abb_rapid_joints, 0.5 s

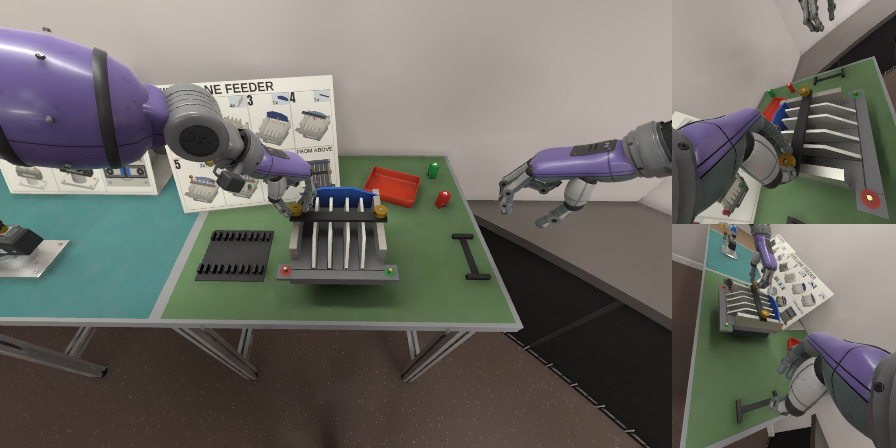R joints 142 85 -119 112 109 -54 -29, 442 -312 196, 0 0 -100, 66 75 0, 35, tips 15 21 125, 24 72 125, 6 72 125, -10 40 66. L joints 134 43 -123 110 89 -31 13, 498 77 152, 0 1 -100, -59 81 1, 18, tips 15 -30 124, 24 -62 125, 6 -63 125, -10 -41 58. Torso joints 446. Base. Head 0 50. Camera 157 0 506, 64 0 -76, 0 -100 0
T_ROB_R: MoveAbsJ [141.9,84.9,-119.1,111.6,108.5,-54.1,-28.7], vmax, fine, tool0;
T_ROB_R: g_MoveTo 35.5;
T_ROB_R: Set_thumb [14.9,21.4,124.7];
T_ROB_R: Set_index [23.7,71.7,125.2];
T_ROB_R: Set_middle [5.9,72.2,125.1];
T_ROB_R: Set_ring [-9.8,40.4,66.1];
T_ROB_L: MoveAbsJ [133.9,43.4,-123.3,110.2,88.6,-30.9,13.0], vmax, fine, tool0;
T_ROB_L: g_MoveTo 17.6;
T_ROB_L: Set_thumb [15.5,-30.1,124.0];
T_ROB_L: Set_index [23.8,-62.2,125.5];
T_ROB_L: Set_middle [5.9,-63.3,125.0];
T_ROB_L: Set_ring [-9.8,-41.0,58.3];
Set_torso [445.5];
Set_base [0.0,0.0,0.0];
Set_head [-0.1,49.8];

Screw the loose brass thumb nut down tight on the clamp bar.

T_ROB_R: MoveAbsJ [142.2,85.0,-118.8,111.6,108.6,-54.4,-28.7], vmax, fine, tool0;
T_ROB_R: g_MoveTo 36.1;
T_ROB_R: Set_thumb [14.6,21.3,124.2];
T_ROB_R: Set_ring [-9.8,40.4,65.8];
T_ROB_L: MoveAbsJ [118.1,40.2,-102.6,89.6,124.9,-57.5,-60.6], vmax, fine, tool0;
T_ROB_L: g_MoveTo 2.6;
T_ROB_L: Set_thumb [14.7,-46.5,119.0];
T_ROB_L: Set_index [22.6,-53.2,122.7];
T_ROB_L: Set_middle [6.3,-56.5,122.5];
T_ROB_L: Set_ring [-9.8,-41.9,56.7];
Set_torso [443.6];
